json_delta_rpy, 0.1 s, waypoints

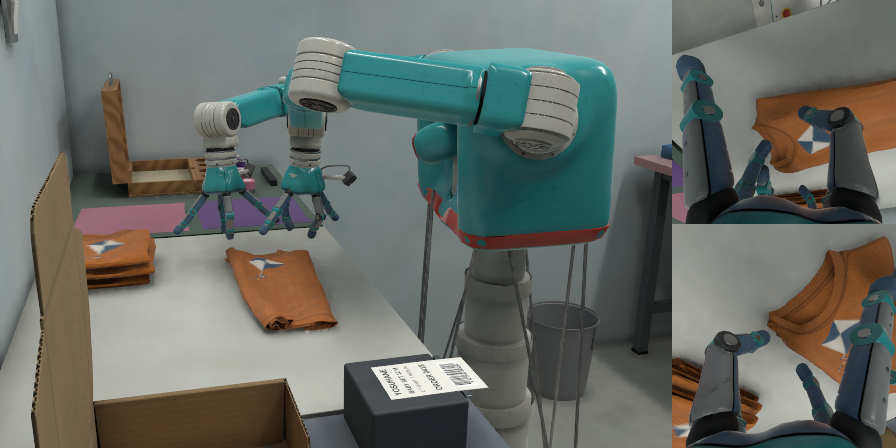R 513 -101 65, -5 12 -99, -18 98 12, 45, tips 0 -29 123, 96 0 109, 0 29 123, -94 0 110. L 371 -90 68, 7 0 -100, -63 78 -4, 46, tips 0 29 123, 93 0 111, 0 -30 123, -95 0 110. Base. Camera 443 1283 484, -10 -95 -28, -99 10 0

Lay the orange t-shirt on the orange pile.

{"right": {"position": {"x": -14.3, "y": 9.6, "z": -7.7}, "rotation": {"roll": -3.5, "pitch": -0.6, "yaw": 1.5}, "thumb": {"thumb_x": 0.0, "thumb_y": -0.7, "thumb_z": 0.0}, "index": {"index_x": 0.3, "index_y": 0.0, "index_z": -0.2}, "middle": {"middle_x": 0.0, "middle_y": 0.0, "middle_z": -0.1}, "ring": {"ring_x": -2.9, "ring_y": 0.0, "ring_z": -2.8}}, "left": {"position": {"x": 3.5, "y": -18.7, "z": -20.2}, "rotation": {"roll": 1.0, "pitch": 0.5, "yaw": -1.5}, "thumb": {"thumb_x": 0.0, "thumb_y": 1.0, "thumb_z": -0.1}, "index": {"index_x": 3.1, "index_y": 0.0, "index_z": -3.0}, "middle": {"middle_x": 0.0, "middle_y": -1.1, "middle_z": 0.3}, "ring": {"ring_x": -1.3, "ring_y": 0.0, "ring_z": -1.2}}}
